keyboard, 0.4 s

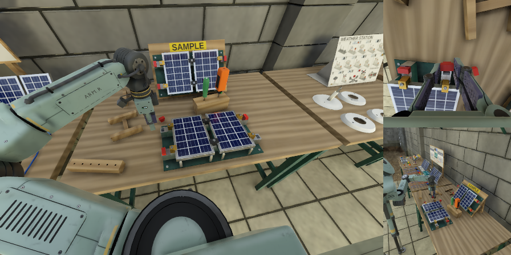R -169 394 370, -1 100 1, -30 -1 95, 29. Base. Head -11 49. Camera 1340, 0 75 66, 100 0 0

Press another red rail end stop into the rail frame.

> d28 f9 w9 e4 x10
